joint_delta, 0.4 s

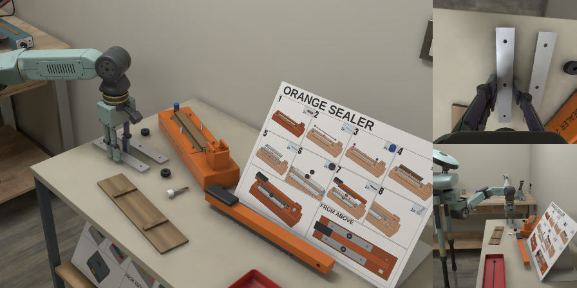R joints -62 103 71 120 70 99 26, 617 -6 863, 0 0 -100, 100 3 0, 30. Torso joints 531. Base. Camera -86 -970 1630, 63 56 -53, 68 -73 3

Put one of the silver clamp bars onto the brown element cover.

R560543467397465545555494 B500500500
